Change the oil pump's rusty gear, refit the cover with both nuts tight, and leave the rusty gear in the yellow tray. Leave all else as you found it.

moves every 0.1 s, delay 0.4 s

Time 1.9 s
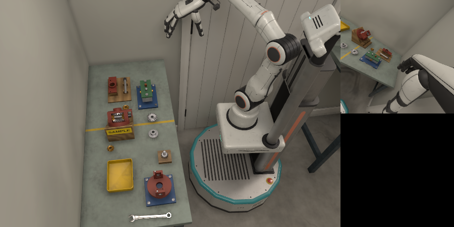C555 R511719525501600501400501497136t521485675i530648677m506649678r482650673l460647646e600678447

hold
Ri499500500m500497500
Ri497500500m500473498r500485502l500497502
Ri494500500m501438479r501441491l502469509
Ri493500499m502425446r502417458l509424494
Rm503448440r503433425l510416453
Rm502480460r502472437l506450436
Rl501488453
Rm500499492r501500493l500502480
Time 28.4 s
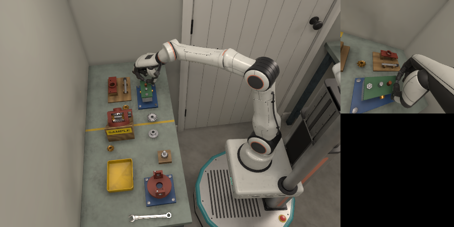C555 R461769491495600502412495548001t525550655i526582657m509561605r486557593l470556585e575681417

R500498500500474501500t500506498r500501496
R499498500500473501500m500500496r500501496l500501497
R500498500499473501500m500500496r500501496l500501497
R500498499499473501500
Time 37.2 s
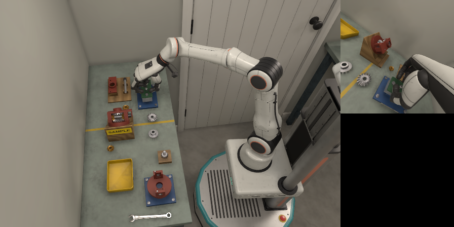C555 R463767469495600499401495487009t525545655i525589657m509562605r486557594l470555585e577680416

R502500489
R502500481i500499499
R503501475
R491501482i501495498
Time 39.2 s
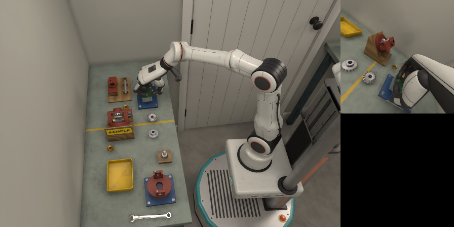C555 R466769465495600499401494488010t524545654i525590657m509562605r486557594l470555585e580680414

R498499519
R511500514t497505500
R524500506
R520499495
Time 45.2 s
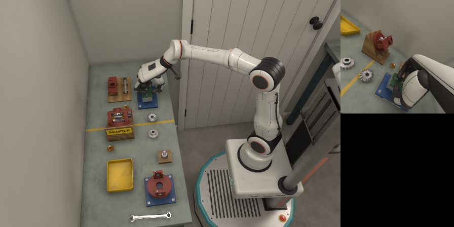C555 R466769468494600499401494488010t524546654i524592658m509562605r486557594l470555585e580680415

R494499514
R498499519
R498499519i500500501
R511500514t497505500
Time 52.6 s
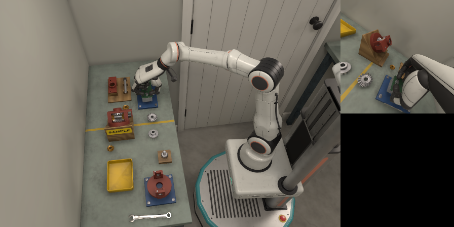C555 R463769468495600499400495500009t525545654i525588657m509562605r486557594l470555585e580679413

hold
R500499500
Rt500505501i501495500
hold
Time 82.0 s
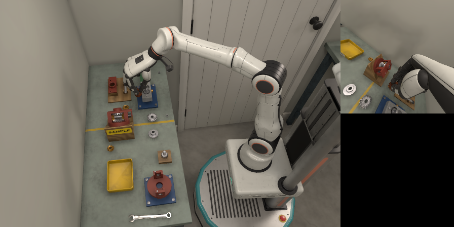C555 R454738447494600499403494478000t522552676i534572678m509574678r486562580l469559572e580679409

R491501451499494500500
R491508454499494500500
R491516456499494501500
R491522456499494501500
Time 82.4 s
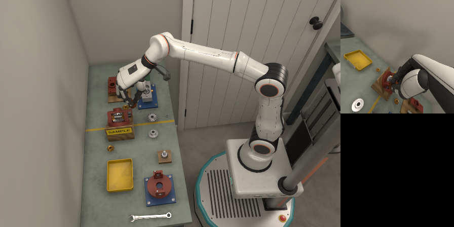C555 R450734425494600498405494468000t522552676i534572678m509574678r486562580l469559572e581679406

R492524458499494501500
R492526459499494500500
R492526460499494501500
R492526459499495501500
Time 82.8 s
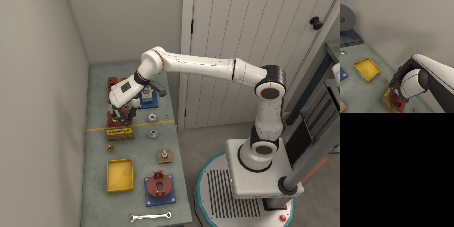C555 R445739405494600498409494460000t522552676i534572678m509574678r486562580l469559572e579679404

R493526459499495501500
R493524462499495501500
R493523464499495501500
R494518472499496501500
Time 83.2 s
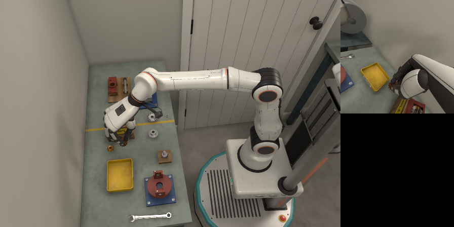C555 R441750386495600497413494451000t522552676i534572678m509574678r486562580l469559572e574680402

R497512482
R499505492499499501500
hold
hold
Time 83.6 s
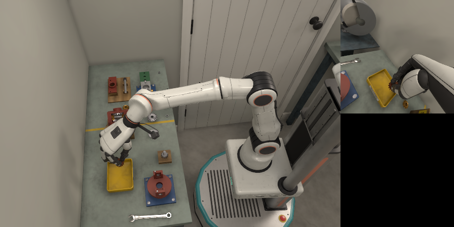C555 R438761369495600497417494445000t522552676i534572678m509574678r486562580l469559572e568682399

hold
hold
hold
R501498502
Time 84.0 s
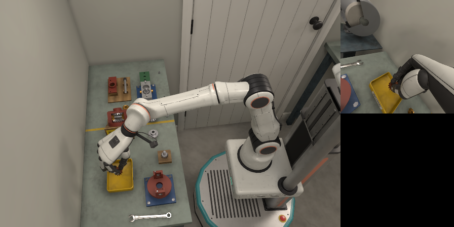C555 R437763365494600496418493444000t522552676i534572678m509574678r486562580l469559572e567682398

hold
hold
hold
R501507501
R501516501
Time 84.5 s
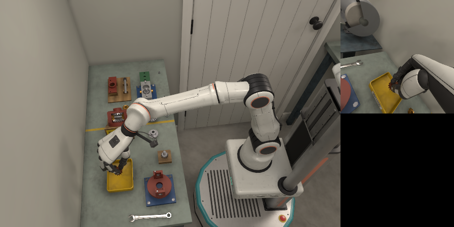C555 R437763366494600496418493444000t522552676i534572678m509574678r486562580l469559572e567682398

R501521501500500501500
R501520501
R502515501
R502510501
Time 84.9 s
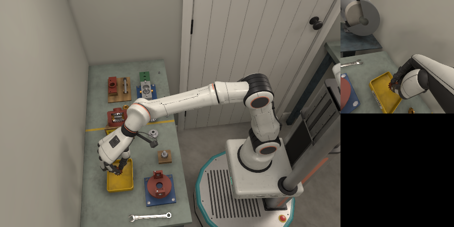C555 R437767366494600496418493444000t522552676i534572678m509574678r486562580l469559572e566683398

R501503500500500501500
R501501500
hold
hold
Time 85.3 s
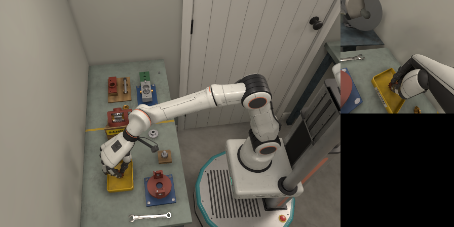C555 R437774366493600496418492444000t522552676i534572678m509574678r486562580l469559572e565683398

Rt500506498i499497499m500498498r500499500l500500501
Rt500500499i501508501m500505499r500499502l502497503
Rt500493500i502513500m500511500r500498507l501498506
Rt500491501i501515501m500511500r500497508l501498507
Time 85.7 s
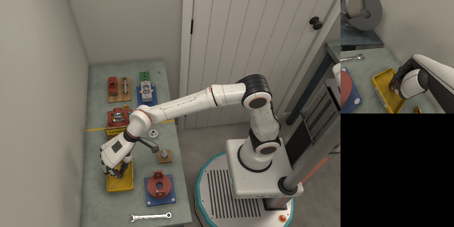C555 R437774366492600496418492444000t522552676i534572678m509574678r486562580l469559572e565683398

Rt500492501i499511500m500511501r500498505l500499505
R501498501m500506501r500500503
R501491501t500499500m500502500r500500503l501500502
R502482501l501500502
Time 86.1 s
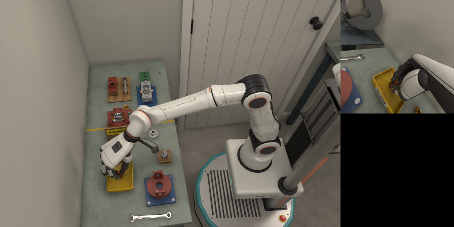C555 R437775366493600496418492444016t522547676i535584679m509584677r486559586l469556578e565683398

R508474504r500500503l501500503
R517472509500501500500r500500503
R530479516r500499502l500500502
R541488521500502499500
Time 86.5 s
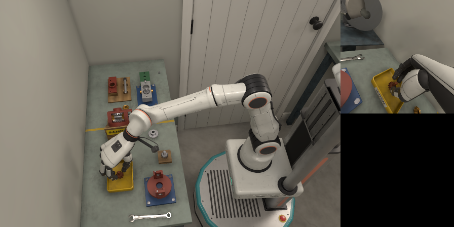C555 R437771366493600496418492444025t522543676i534590678m509589678r486558591l470556582e566682398

R547494525500502499500r500499501
R548498525500502499500
R548500526500502498500
R547500525
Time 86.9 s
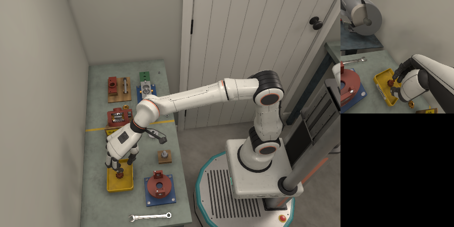C555 R449762372492600496417491445025t522544676i534590678m509589678r486558593l469555584e580679400

R546500524501501498500
R542500522501502498500
R534500518
R523500512
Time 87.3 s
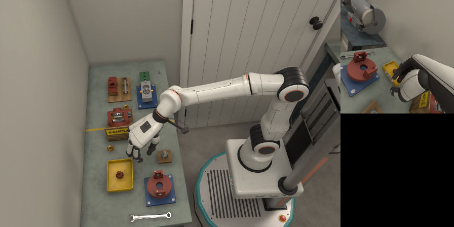C555 R470762383492600495415491448025t522544676i534590678m509589678r486557594l469556585e601677400

R511501506501500498500
hold
R500500501
hold
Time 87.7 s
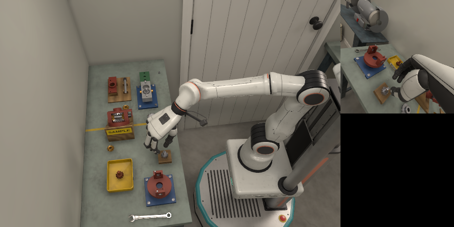C555 R484762391492600496414491450025t522544676i534590678m509589678r486557594l469556585e615679398

R501500500500501500500t500502500i500496499m500498500
R501503499500504500500i500497499m501500500
R502507498500508500500t500505499i500496499m500498499r500500497l501500498
R503511496500511499500t500499500i500501500m500501500r499500500l501500500
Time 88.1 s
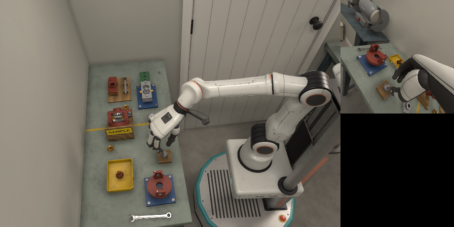C555 R485762391494600496414493450025t522544676i534590678m509589678r486557594l469556585e615679398

R503513496500513500500t500502499i500499500m500499500r500500499l501500500
R502514497500509500500t500505499i499498500m500497500r500501497l500501497
R502514498500505501500t500507498i499497499m500496499r500500496l501500496
R501513500r500500496l501501496
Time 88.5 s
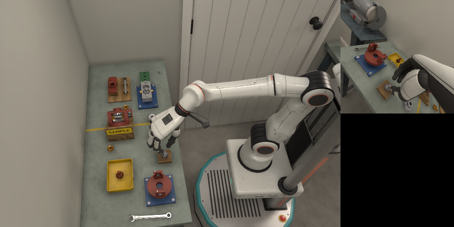C555 R486765390494600497409493460019t522547676i534586677m509588677r486557593l470556584e617679398

R501511501t500495502i501502501m500501501r500500504l500499503
R500507501t500497502i501501501m500501501r500500503l500500503
Rt500502500i500498500m500498500r500501498l500500499
Rt500499500i500500501m500500501r500500502l500500502
